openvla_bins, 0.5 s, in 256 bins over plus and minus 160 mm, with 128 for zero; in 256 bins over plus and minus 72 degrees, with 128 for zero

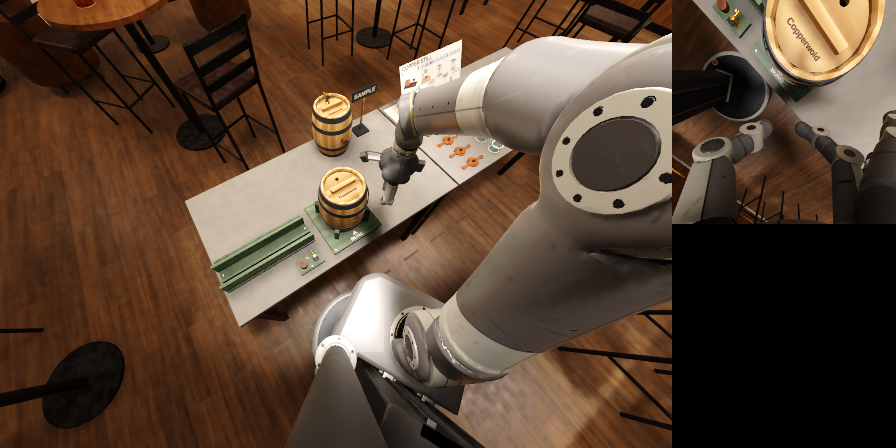R 157 -100 706, -5 45 89, 20 -87 45, 30, tips 0 -28 176, 30 124 157, 0 25 178, -30 125 157. Base. Camera 918, 0 -42 -91

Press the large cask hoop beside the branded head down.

123 100 141 109 159 208 50 128 128 128 128 128 128 128 128 128 128 128 128 128 128 128
